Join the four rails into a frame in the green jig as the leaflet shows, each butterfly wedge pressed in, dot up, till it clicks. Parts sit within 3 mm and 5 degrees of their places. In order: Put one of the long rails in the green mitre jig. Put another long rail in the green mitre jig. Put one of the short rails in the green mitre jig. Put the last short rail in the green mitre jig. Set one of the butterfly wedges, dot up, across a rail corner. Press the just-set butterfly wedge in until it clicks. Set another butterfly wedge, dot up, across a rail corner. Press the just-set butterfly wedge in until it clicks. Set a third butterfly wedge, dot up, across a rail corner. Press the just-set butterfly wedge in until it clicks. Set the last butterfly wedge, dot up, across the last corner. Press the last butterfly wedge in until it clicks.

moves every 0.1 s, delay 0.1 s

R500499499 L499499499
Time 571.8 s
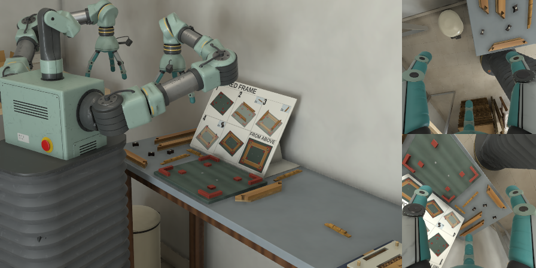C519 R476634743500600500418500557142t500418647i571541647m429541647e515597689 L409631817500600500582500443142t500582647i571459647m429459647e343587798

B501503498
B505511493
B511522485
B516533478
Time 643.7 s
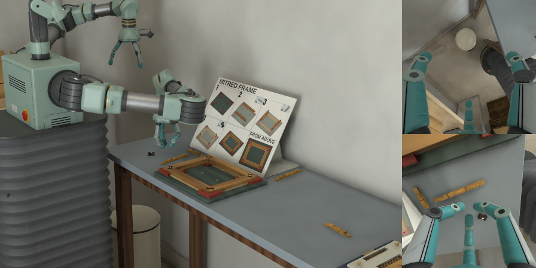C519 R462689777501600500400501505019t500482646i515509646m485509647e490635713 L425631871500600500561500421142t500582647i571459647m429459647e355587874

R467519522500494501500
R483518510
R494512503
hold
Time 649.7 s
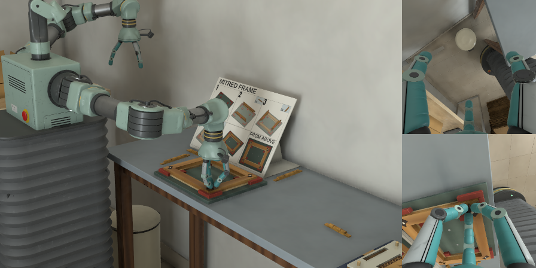C519 R509692689500600500401500511007t500489646i511506646m490505647e461624638 L425631871500600500561500421142t500582647i571459647m429459647e356587874

hold
R499498501
R498498502
hold
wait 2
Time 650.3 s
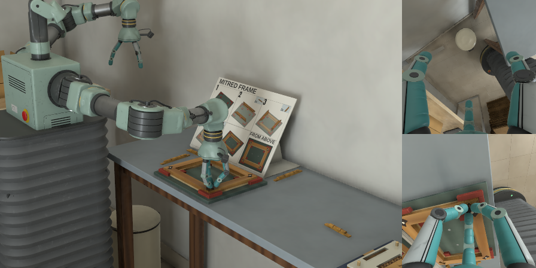C519 R509692689500600500401500511007t500489646i511506646m490505647e461624638 L425631871500600500561500421142t500582647i571459647m429459647e356587874

hold
R499500500
R499501500500499500500
R499503500
R498504500i492498496m508497496
hold
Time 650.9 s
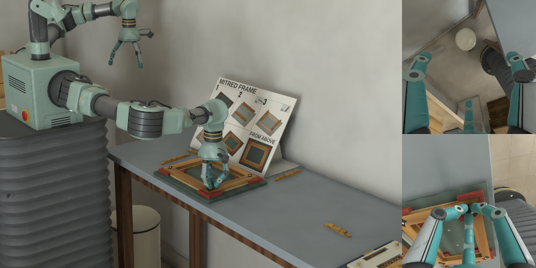C519 R509693689500600500401500511007t500489646i511506646m490505647e461624638 L425631871500600500561500421142t500582647i571459647m429459647e356587874

R498501500
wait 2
R499499500t500502499i496499498m504499498
R499498500t500499500i499500500m500499500
Rt500498500i501501500m499501500
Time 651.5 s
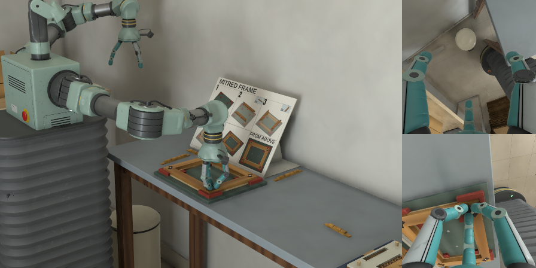C519 R509693689500600500401500511008t500489646i511506646m490506646e461624638 L425631871500600500561500421142t500582647i571459647m429459647e356587874

Rt500497500i502501500m498501500
R499497500t500496500i503502500m497502500
R498495500t500497500i503502500m497502500
R497491500t500498500i502501500
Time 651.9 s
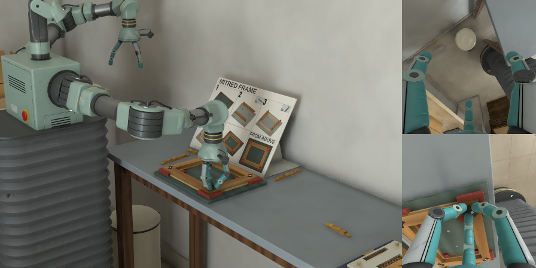C519 R509693689500600500401500510013t500486646i513507646m488506646e461624638 L425631871500600500561500421142t500582647i571459647m429459647e356587874

R495489500t500504500i496498500m504498500
R494491500i496498500
R494495500t500504500i496498500
R495501501t500504500i496497500m505498500
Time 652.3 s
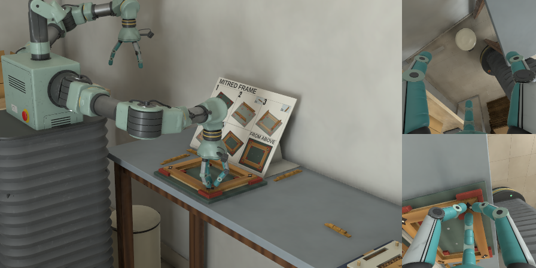C519 R508691689500600500401500510009t500488646i512507647m489506647e460623638 L425631871500600500561500421142t500582647i571459647m429459647e356587874

R497505501t500504500i496497500m505498500
R498509500t500504500i496497500m505498500
R498511500t500504500i495498500m504497500
R498511500t500505500i495498500
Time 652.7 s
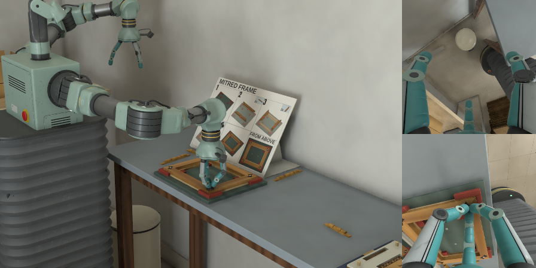C519 R508692689500600500401500510001t500491647i508504647m493504647e460623638 L425631871500600500561500421142t500582647i571459647m429459647e356587874

R498512500t500504498i494497497m505496497
R499512500t500507497i490495495m509494495
Rt500508496m510494495
hold
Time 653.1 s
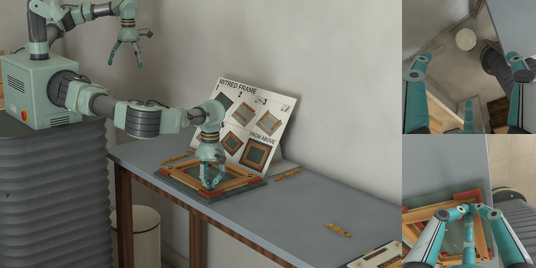C519 R507693689501600500401501511000t500492647i507503647m494503647e460624638 L424631871500600500561500421142t500582647i571459647m429459647e356587874

hold
Rt500507497
hold
R499505498
R499493498
R498484510500504500500t500505497i493497496m507496496
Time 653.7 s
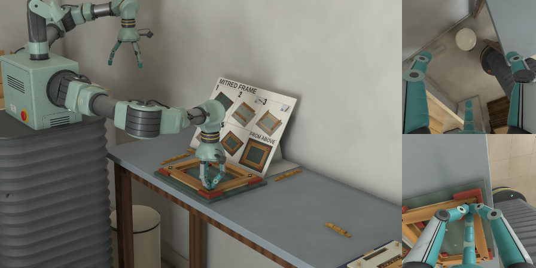C519 R507693690500600500401500511000t500493647i507503647m495503647e460624638 L424632871500600500561500421142t500582647i571459647m429459647e356587874

R495479530500513500500t500498499i500501498m499500498
R492479548500525500500t500490499i508506499m491505499
R490486557500538500500t500488500i510507500m488507500
R491492557500548500500t500490500m489506500e531507533
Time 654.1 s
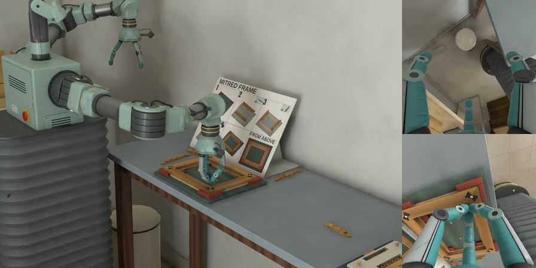C519 R507689697500600500402500522002t500490646i508504646m493504646e463624641 L425631871500600500561500421142t500582647i571459647m429459647e356587874

R492497553500553500500e528506533
R493498549500555500500
R493498546500556500500m499501500
R493498545500556500500
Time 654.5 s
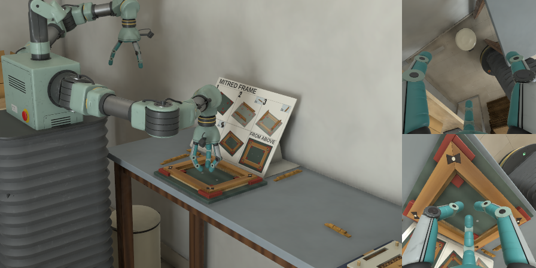C519 R504687716500600500434500576024t500480646i517510647m482510646e474627654 L425631871500600500561500421142t500582647i571459647m429459647e356587874

R493498545500556500500
R493498546500556500500
R492499548501556500500
R492499551501555500500
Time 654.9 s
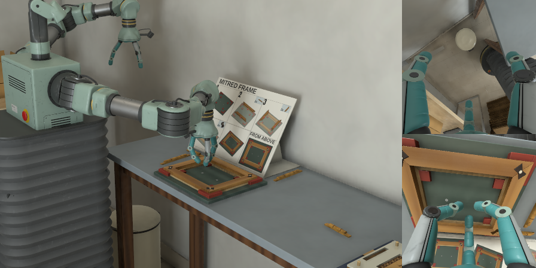C519 R503687729500600500484500599024t500480646i517510647m482510646e480630663 L425631871500600500561500421142t500582647i571459647m429459647e356587874

R492499554500554500500
R492498555500545500500
R492498552500531500500
R493498540500517499500
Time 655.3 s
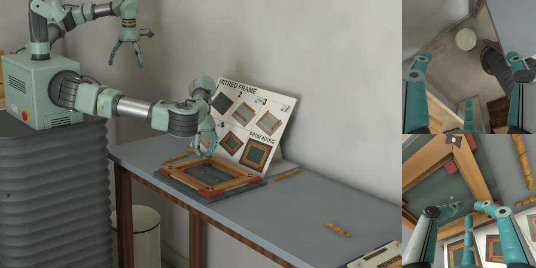C519 R500687749500600500546500589024t500480646i517510647m482510646e487636682 L425631871500600500561500421142t500582647i571459647m429459647e355587874

R495498524
Re503498512
R499499502501501500500
hold
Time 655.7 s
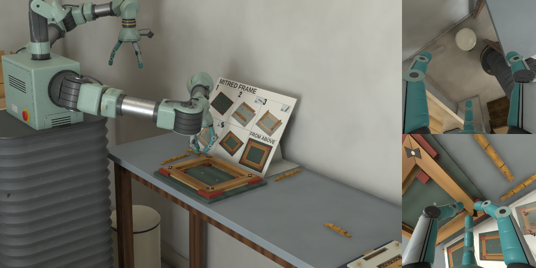C519 R499687757500600499555500583024t500480646i517510647m482510646e488636688 L425631871500600500561500421142t500582647i571459647m429459647e355587874

hold
hold
hold
hold
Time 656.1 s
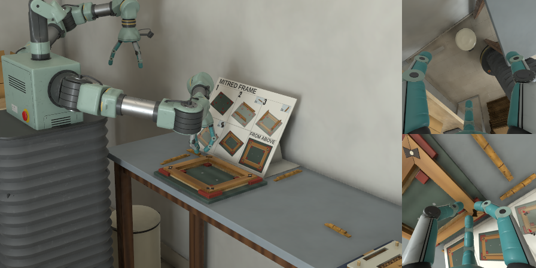C519 R499687757500600500555500583024t500480646i517510647m482510646e488636687 L425631871500600500561500421142t500582647i571459647m429459647e355587874

B500503501
B501513505
B502527511
B502540517
B502551522
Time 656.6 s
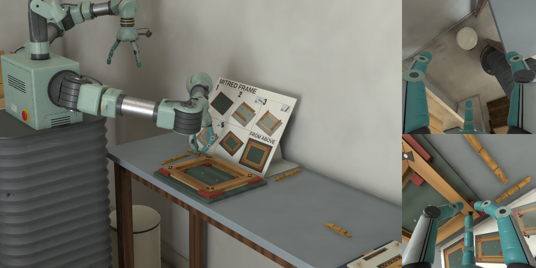C519 R497687762500600501554499584024t500480646i517510647m482510646e486636694 L421631874499600501562501422142t500582647i571459647m429459647e350587878

B503559525
B503563526
B503562526
B503558525
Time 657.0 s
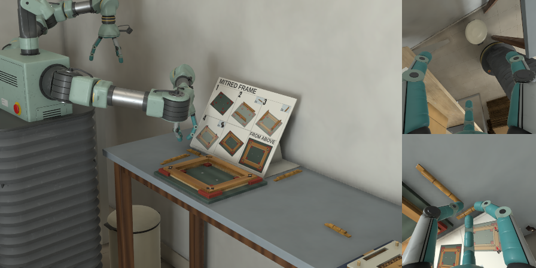C519 R480687792500600500548500588024t500480646i517510647m482510646e476636722 L396632900500600500568500426142t500582647i571459647m429459647e327587896

R500499497 B503550522
B502540517
B502528512
B501514506
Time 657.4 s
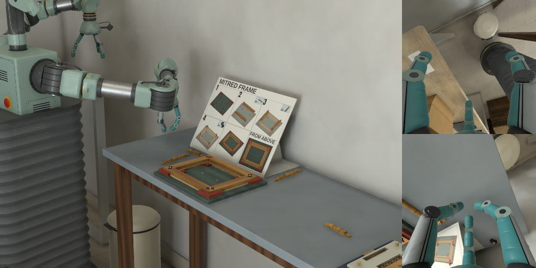C519 R464687818500600500543500590024t500480646i517510647m482510646e464636746 L374632920500600500572499431142t500582647i571459647m429459647e306587911

hold
hold
hold
hold
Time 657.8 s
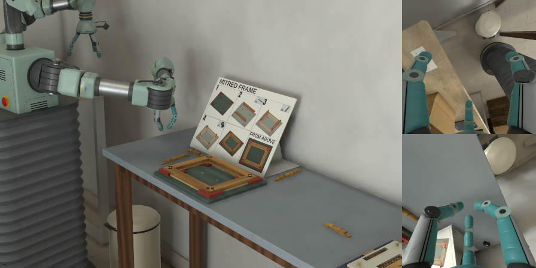C519 R463687820500600501542500591024t500480646i517510647m482510646e462636750 L371631921500600500573500431142t500582647i571459647m429459647e302587914

hold
hold
hold
hold
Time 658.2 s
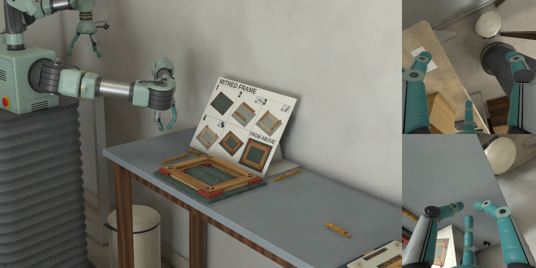C519 R462687821500600500542500591024t500480646i517510647m482510646e462636751 L370632922500600500573500432142t500582647i571459647m429459647e302587914

hold
hold
hold
hold
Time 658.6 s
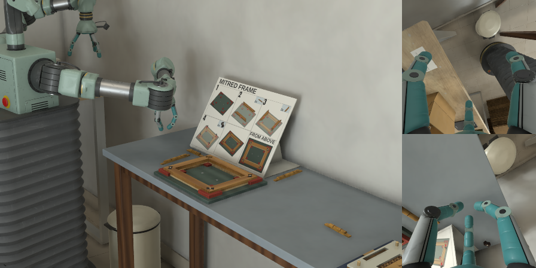C519 R462687821500600500542500591024t500480646i517510647m482510646e462636750 L371631922500600500573500431142t500582647i571459647m429459647e302587914

R508498508500502498500
R518498516501505497500
R533499528501508495500
R545500534502511493500
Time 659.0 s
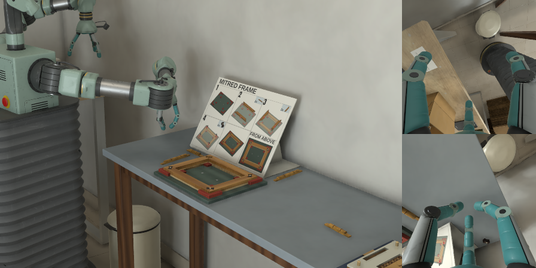C519 R466687824502600501544499590024t500480646i517510647m482510646e463636752 L371631922500600500573500431142t500582647i571459647m429459647e302587914

R554501537503513492500
R559502535504514491500
R561504530504513491500
R560507525504512491500
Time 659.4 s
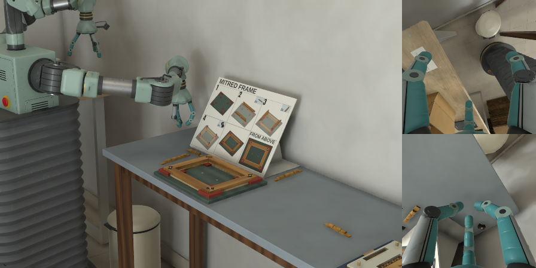C519 R484688836510599503556492582024t500480646i517510647m482510646e462636764 L371632922500600500573500431142t500582647i571459647m429459647e302587914

R556509518503509493500
R549512512
R540513507
R531513504501501498500
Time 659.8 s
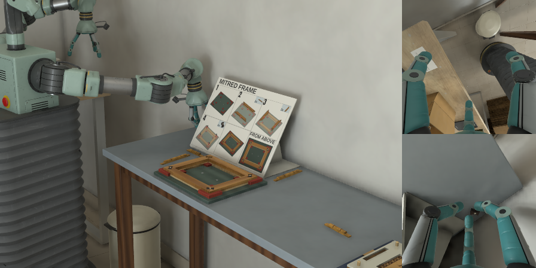C519 R503692842516599504563487576024t500480646i517510647m482510646e460637777 L371631922500600500573500431142t500582647i571459647m429459647e302587914

R522512502
R515510501
R508506500
hold
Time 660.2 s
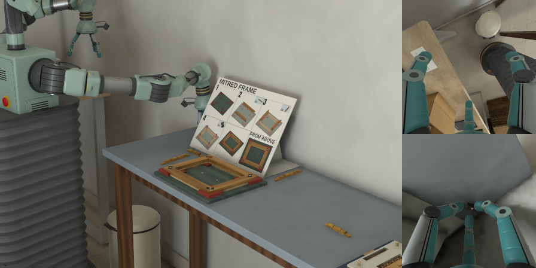C519 R510696843517598504564485576024t500480646i517510647m482510646e458638783 L371631922500600500573500431142t500582647i571459647m429459647e302587914

hold
hold
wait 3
R499498497
hold
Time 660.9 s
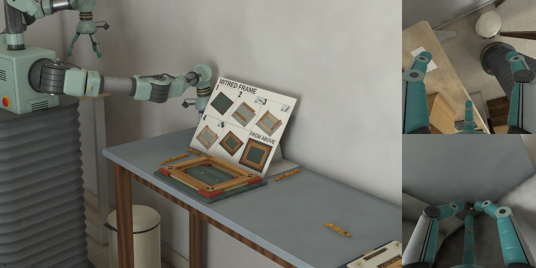C519 R510696843518598505563485576024t500480646i517510647m482510646e458638783 L371631922500600500573500431142t500582647i571459647m429459647e302587914

hold
hold
R498499499
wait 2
R499503499
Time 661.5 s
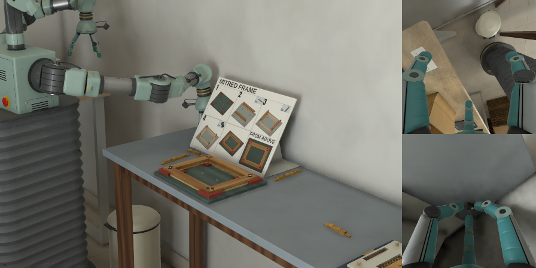C519 R510696843518598505563485576024t500480646i517510647m482510646e458638782 L371631922500600500573500431142t500582647i571459647m429459647e302587914

R500507499
R500510500
R500509500
R500506500
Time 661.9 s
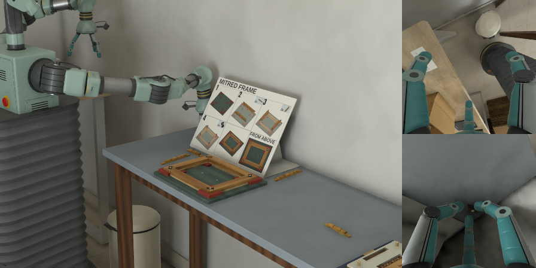C519 R511699843518598504563485576024t500480646i517510647m482510646e458639783 L371631922500600500573500431142t500582647i571459647m429459647e302587914

hold
hold
Rt500504500i496497499m503498500
Ri495497499m504498500
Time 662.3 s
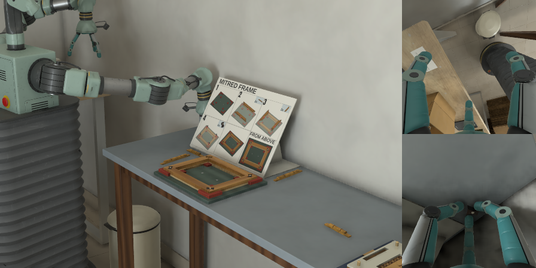C519 R511700843518598505564485576024t500480646i517510647m482510646e457640784 L371631922500600500573500431142t500582647i571459647m429459647e302587914

Rt500504500i495497500m504498500
Rt500504500i496498500m504498500
Rt500504500i496498500m504498500
Rt500504500i495498500m504497500
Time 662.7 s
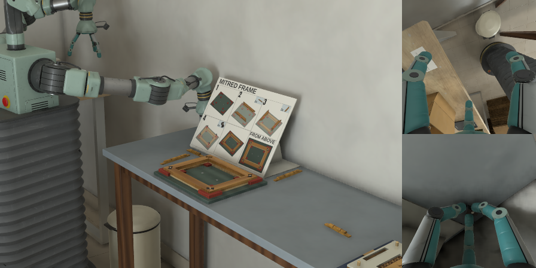C519 R511700843518598504563485576012t500486646i511506647m487508647e457640784 L371631922500600500573500431142t500582647i571459647m429459647e302587914

Rt500504500i496498500m504497500
Rt500504501i500500499m500500499
Rt500501499i497498498m503498498
Rt500503498i492496496m508496496
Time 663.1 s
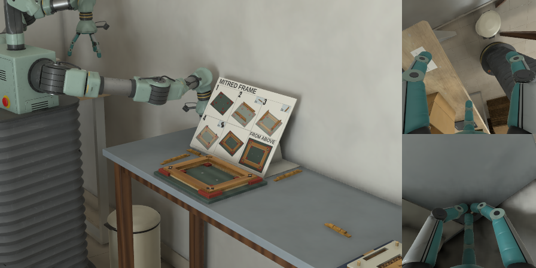C519 R511700843518598505563485576009t500489647i511506647m487507647e457640784 L371631922500600500573500431142t500582647i571459647m429459647e302587914

Rt500504497i491495496m509495496
Ri492496496
hold
Rm508497496
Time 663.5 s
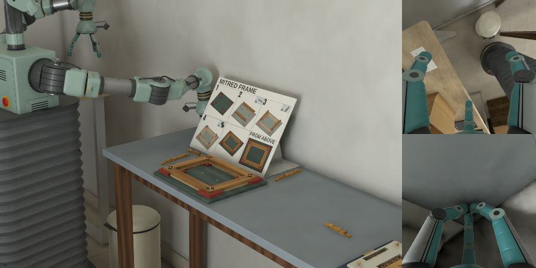C519 R511700843518598505563485576007t500489646i510505647m488506647e457640784 L371631922500600500573500431142t500582647i571459647m429459647e302587914

hold
hold
R493497498
R486495496
R475495494
